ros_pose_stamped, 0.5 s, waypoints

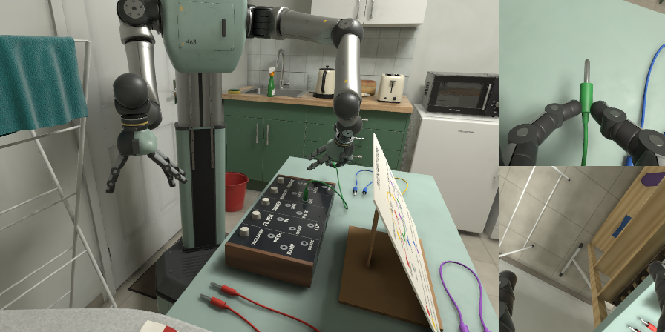R 571 -233 952, 0 -1 -100, 0 100 -1, 126, tips 0 -76 145, 23 103 129, 0 74 147, -23 103 129. L 399 432 878, -57 22 -79, 35 94 0, 7, tips 0 17 145, 23 -86 141, 0 -8 146, -23 -90 139. Base. Camera 1321 -180 1281, -89 27 -36, 29 96 1
right_pose: {position: {x: 0.5705, y: -0.2331, z: 0.9516}, orientation: {x: -0.001, y: -1.000, z: 0.004, w: 0.001}}
right_gripper: {position: 0.1261}
right_thumb: {thumb_x: 0.0000, thumb_y: -0.0755, thumb_z: 0.1450}
right_index: {index_x: 0.0230, index_y: 0.1026, index_z: 0.1293}
right_middle: {middle_x: 0.0000, middle_y: 0.0736, middle_z: 0.1467}
right_ring: {ring_x: -0.0230, ring_y: 0.1026, ring_z: 0.1293}
left_pose: {position: {x: 0.3995, y: 0.4323, z: 0.8780}, orientation: {x: -0.169, y: -0.931, z: -0.059, w: 0.317}}
left_gripper: {position: 0.0073}
left_thumb: {thumb_x: 0.0000, thumb_y: 0.0174, thumb_z: 0.1449}
left_index: {index_x: 0.0230, index_y: -0.0862, index_z: 0.1413}
left_middle: {middle_x: 0.0000, middle_y: -0.0076, middle_z: 0.1464}
left_ring: {ring_x: -0.0230, ring_y: -0.0905, ring_z: 0.1388}
base: {forward: 0.0000, left: 0.0000, turn_left: 0.000}

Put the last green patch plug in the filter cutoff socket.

right_pose: {position: {x: 0.5705, y: -0.2331, z: 0.9511}, orientation: {x: -0.001, y: -1.000, z: 0.004, w: 0.001}}
right_thumb: {thumb_x: 0.0000, thumb_y: -0.0753, thumb_z: 0.1451}
right_index: {index_x: 0.0230, index_y: 0.1020, index_z: 0.1296}
right_ring: {ring_x: -0.0230, ring_y: 0.1020, ring_z: 0.1296}
left_pose: {position: {x: 0.4728, y: 0.3440, z: 0.9357}, orientation: {x: -0.054, y: -0.991, z: -0.008, w: 0.121}}
left_gripper: {position: 0.0000}
left_thumb: {thumb_x: 0.0000, thumb_y: 0.0093, thumb_z: 0.1421}
left_index: {index_x: 0.0230, index_y: -0.0794, index_z: 0.1443}
left_middle: {middle_x: 0.0000, middle_y: 0.0055, middle_z: 0.1404}
left_ring: {ring_x: -0.0230, ring_y: -0.0831, ring_z: 0.1435}
base: {forward: -0.0001, left: 0.0000, turn_left: 0.000}
